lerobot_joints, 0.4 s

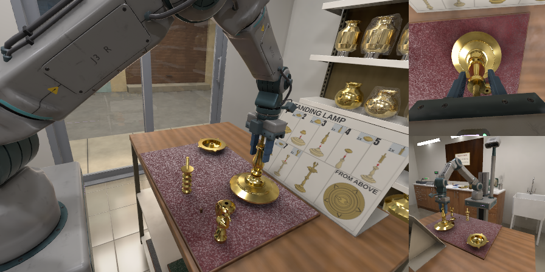R joints 24 47 36 85 -31 58 -158, 642 -11 155, 0 0 -100, -3 -100 0, 43. Torso joints 546. Camera 197 -387 447, 49 77 -40, 85 -52 6
{"j1.pos": 23.9, "j2.pos": 46.6, "j3.pos": 36.3, "j4.pos": 85.3, "j5.pos": -30.6, "j6.pos": 58.4, "j7.pos": -158.4, "grip.pos": 39, "t1.pos": 546.0}

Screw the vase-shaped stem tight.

{"j1.pos": 23.9, "j2.pos": 46.6, "j3.pos": 36.3, "j4.pos": 85.3, "j5.pos": -30.6, "j6.pos": 58.4, "j7.pos": -158.8, "grip.pos": 2, "t1.pos": 546.0}
